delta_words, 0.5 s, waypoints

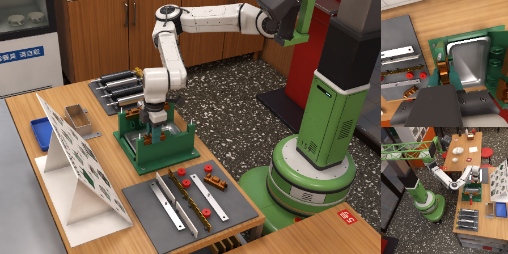R -60 1015 1245, 0 100 0, -48 0 88, 25. Base. Camera 1953, 4 61 79, 100 -6 0

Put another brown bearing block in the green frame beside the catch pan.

R down 7 tipaway 0 open 15 B500500500
